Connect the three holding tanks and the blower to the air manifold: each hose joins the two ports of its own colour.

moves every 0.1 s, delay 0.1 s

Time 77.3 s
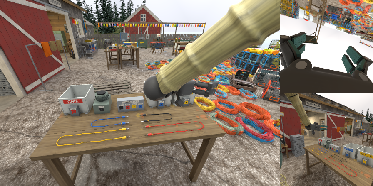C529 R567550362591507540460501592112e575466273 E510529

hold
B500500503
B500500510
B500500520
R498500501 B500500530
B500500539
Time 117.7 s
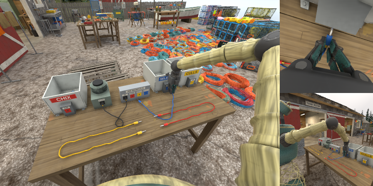C541 R567653439500600500595500532014e617535348 E489540

R493499518
R493499518
R493498517
R495498513
hold
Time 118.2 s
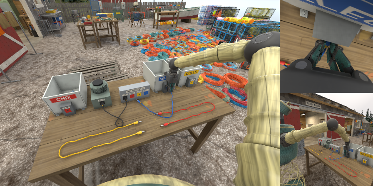C540 R565654444501600498595500533014e612538352 E489540

R496498509
R498498505
R499498500
R500498497
R499497497
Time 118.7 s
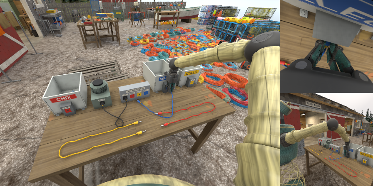C541 R566654444501600498595500532014e612537351 E489540

R499497497
R499497497
R500497497
R500497497501500501526
hold
R500497497
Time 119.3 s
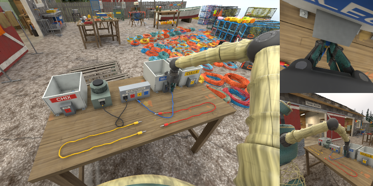C541 R566654443500600500595500532024e614537350 E489540

R499499499500500500500
R498499500
R497493498e502498498
R496484493501500500500e506492493
R486476486505500499500e506479487
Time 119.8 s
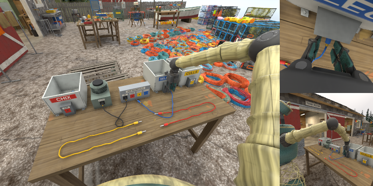C541 R566652442500600500595500532040e615536349 E489540

R475472481511499499500
R467477481520497499500
R464485483526495500500e491457481
R458491482524492500500e480462488
R453495481518489500500e472469495
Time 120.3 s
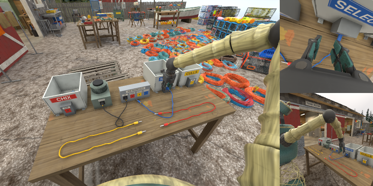C540 R552641434500596528593490535040e614519341 E489540

R450498480510486499500e470480502
R449500480501485497500e475492508
R452502482490487496500e484509515
R454505483481489495500e485521522
R456507484475491495500e480527526
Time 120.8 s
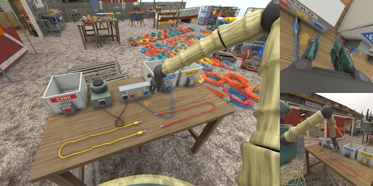C540 R524640423495594534581483556040e599513346 E489540

R457507484473493495500e473529528
R461508485480495497500
R468510488488498499500
R479510491
R489508496498500500500
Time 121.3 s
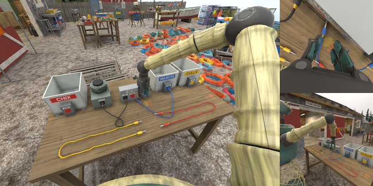C541 R505644415500600501574499567040e587522355 E489540

R496505498
hold
R500500500
hold
hold
hold
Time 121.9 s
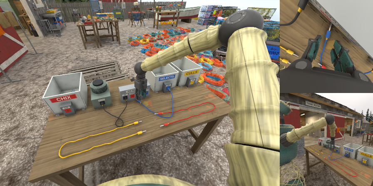C541 R502647415500600500574500567040e584524357 E489540

R500510499500500500494
R500521499e497511506
R500531499e496517509
R501535500e494517509
R500528499e494514507
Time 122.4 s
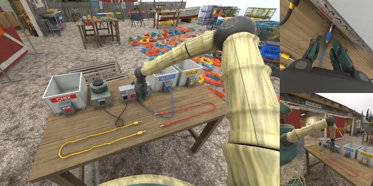C541 R502657414500600499574500567034e582528359 E489540

R500516499e497508504
R500507500e499503502
R500503500501500500466e499502501
hold
hold
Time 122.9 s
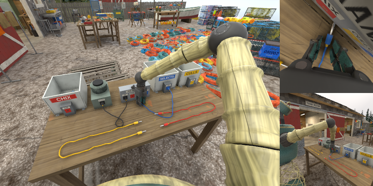C541 R502664414500600500574500567034e580532361 E489540

hold
hold
hold
hold
hold
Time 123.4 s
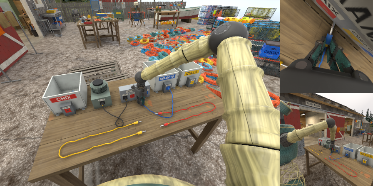C541 R502664414500600500574500567014e580532361 E489540

R500499499
R500493497
R502484495500501500500
R507472490500503500500
R512463486500507500500e519474483
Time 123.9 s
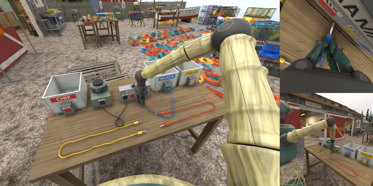C541 R503659413500600500575500566014e582530360 E489540

R522462485499515500500e525472479
R533468488499522499500e527474477
R537487498499522499500e524486484
R535506509499519500500e517500494
R522518517500512500500e505510504
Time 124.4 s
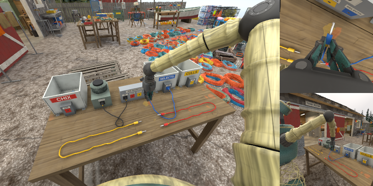C540 R518645409500600500592500539014e594517350 E489540

R508519518e496514509
R500514513500501499500e493512509
R498507508
R499503504
R499501502
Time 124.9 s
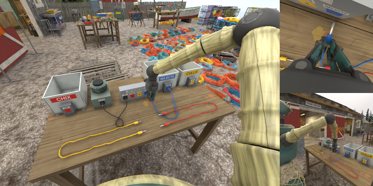C541 R522653416500600500595500532014e594523353 E489540

R498501500
hold
hold
R500499500
hold
hold
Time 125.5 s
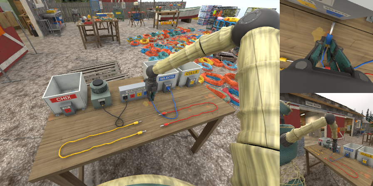C541 R521653416500600500595500532014e593523353 E489540

R496499502
R492499504
R493500506
R495500508
R497500508
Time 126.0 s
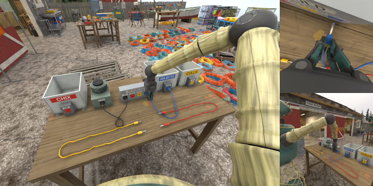C541 R519653417500600500595500532014e591523354 E489540

R497500508
R496499511
R495498514
R494499517e495509506
R493499520
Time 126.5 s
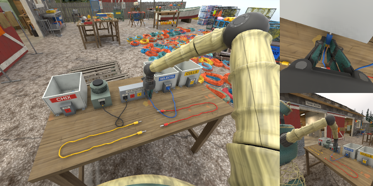C540 R517653422500600499595500532014e588526357 E489540

R493499520
R493499521
R494499517
hold
R497498509
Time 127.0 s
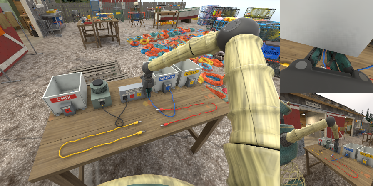C540 R516653427501600496594500533015e585529360 E489540

R498498505
R500498501
R500498497
R500498497503500501500
R501498497
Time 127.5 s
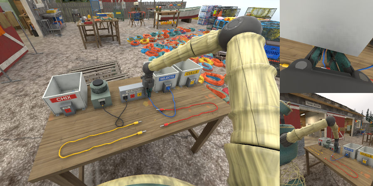C541 R516653426500600499595500532014e586527357 E489540

hold
R501497497
R501497497500500500526
hold
hold
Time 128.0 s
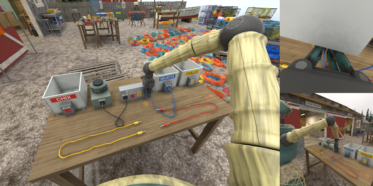C541 R516653426500600499594500533017e587527357 E489540

hold
R498500499
R499493495
R499484489501500500500e508488492
R497476475504501501500e511476484
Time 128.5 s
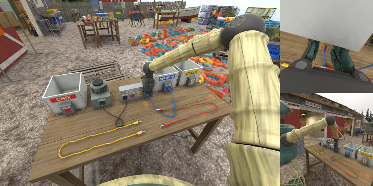C541 R516652424500600499594500533041e587526356 E489540

R494474462506503501500e510464477
R491479458511508503500e502457473
R490487460515514505500e488451471
R490492463513519507500
R491494467509522508500
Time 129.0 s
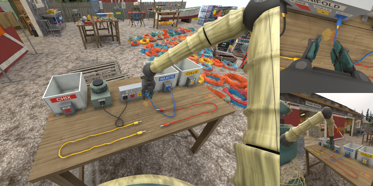C541 R512641405495598519598501518041e585500341 E489540

R492496469506524509500e462462477
R492498468502528509500e463469480
R491499467498531510500e463475482
R490500467496532510500e461477482
R489500468496531510500e460480481
